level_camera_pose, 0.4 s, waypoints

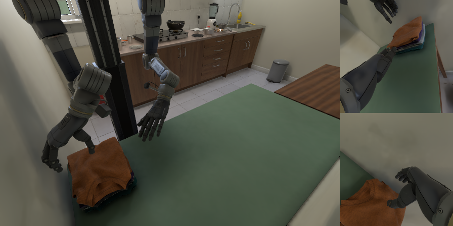R -282 375 277, -3 100 -8, -73 -7 -67, 73, tips 15 3 124, 21 91 125, 4 91 126, -13 91 122, -27 92 108. L -79 480 500, -8 97 -21, 37 23 90, 29, tips 55 -104 74, 27 -143 97, 4 -153 102, -18 -145 97, -40 -123 85. Base. Camera 1354, -1 61 79, 100 2 0
R429594319497600492427493433073t500500500i500500500m500500500r500500500l500500500 L480620375492597479537523590029t500500500i500500500m500500500r500500500l500500500 B500500500

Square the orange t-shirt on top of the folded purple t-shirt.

R428589323502600497430499429086t500494500i500506500m500507500r500507500l500506497 Lm500500501r500501501l500501500
